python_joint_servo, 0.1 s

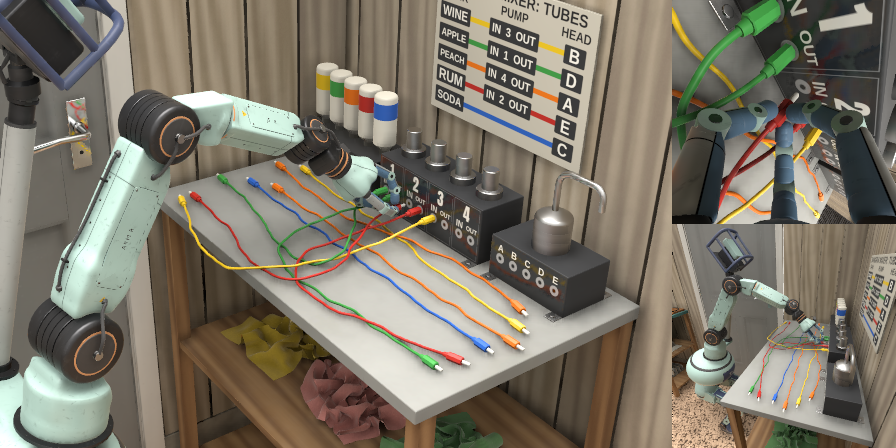R joints -10 10 93 -47 25 102, 673 35 56, 72 -17 -68, 32 -78 54, 11, tips 0 -15 146, 9 5 144, -12 7 147. Torso joints 20. Base. Camera -453 -1343 975, 51 71 -48, 82 -58 1
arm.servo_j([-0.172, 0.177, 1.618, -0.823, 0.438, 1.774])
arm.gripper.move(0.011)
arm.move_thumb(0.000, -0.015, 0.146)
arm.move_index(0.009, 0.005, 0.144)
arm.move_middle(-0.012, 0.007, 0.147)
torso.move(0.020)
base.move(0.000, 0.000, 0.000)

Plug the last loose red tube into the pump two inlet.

arm.servo_j([-0.151, 0.201, 1.567, -0.679, 0.436, 1.673])
arm.gripper.move(0.000)
arm.move_thumb(0.000, -0.012, 0.145)
arm.move_index(0.009, 0.006, 0.145)
arm.move_middle(-0.009, 0.002, 0.144)
